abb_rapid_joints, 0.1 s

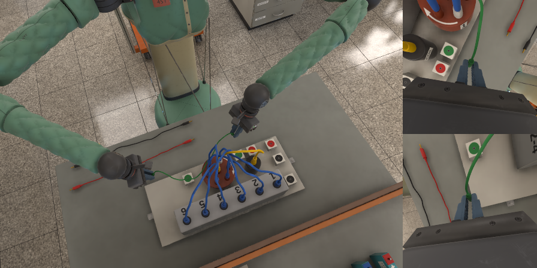R joints 89 64 -104 109 -79 60 -47, 718 -315 969, 2 37 -93, 100 -6 -1, 10. L joints 91 44 -107 118 -98 52 1, 676 53 970, 10 -38 -92, -96 -26 0, 10. Torso joints 751. Base. Camera 1082 -183 1952, -42 10 -90, 35 93 -6
T_ROB_R: MoveAbsJ [89.4,64.0,-103.9,109.1,-78.9,60.3,-46.8], vmax, fine, tool0;
T_ROB_R: g_MoveTo 10.0;
T_ROB_L: MoveAbsJ [91.5,43.7,-107.4,118.2,-97.8,51.6,0.9], vmax, fine, tool0;
T_ROB_L: g_MoveTo 10.0;
Set_torso [751.3];
Set_base [0.0,0.0,0.0];

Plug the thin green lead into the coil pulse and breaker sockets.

T_ROB_R: MoveAbsJ [86.8,60.9,-101.9,106.5,-71.3,54.4,-52.3], vmax, fine, tool0;
T_ROB_R: g_MoveTo 0.0;
T_ROB_L: MoveAbsJ [88.2,47.2,-104.9,115.7,-93.9,43.3,-8.8], vmax, fine, tool0;
T_ROB_L: g_MoveTo 0.1;
Set_torso [754.1];
Set_base [0.0,-0.1,0.0];
